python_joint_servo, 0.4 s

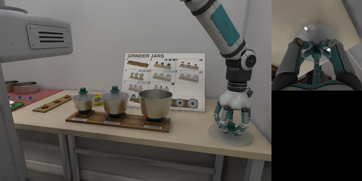R joints 58 78 57 0 45 130, 413 -570 29, 0 -1 -100, -99 14 0, 35, tips 0 -25 146, 23 -8 146, 15 21 146, -15 21 146, -25 -7 146. Torso joints 834. Base. Camera -237 -368 346, 93 23 -27, 24 -97 -1
arm.servo_j([1.015, 1.353, 1.000, -0.006, 0.783, 2.270])
arm.gripper.move(0.035)
arm.move_thumb(0.000, -0.025, 0.146)
arm.move_index(0.023, -0.008, 0.146)
arm.move_middle(0.015, 0.021, 0.146)
arm.move_ring(-0.015, 0.021, 0.146)
arm.move_little(-0.025, -0.007, 0.146)
torso.move(0.834)
base.move(0.000, 0.000, 0.000)

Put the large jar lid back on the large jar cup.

arm.servo_j([1.013, 1.253, 1.087, -0.006, 0.795, 2.273])
arm.gripper.move(0.020)
arm.move_thumb(0.000, 0.000, 0.130)
arm.move_index(-0.010, 0.003, 0.122)
arm.move_middle(-0.006, -0.008, 0.123)
arm.move_ring(0.005, -0.008, 0.122)
arm.move_little(0.008, 0.002, 0.124)
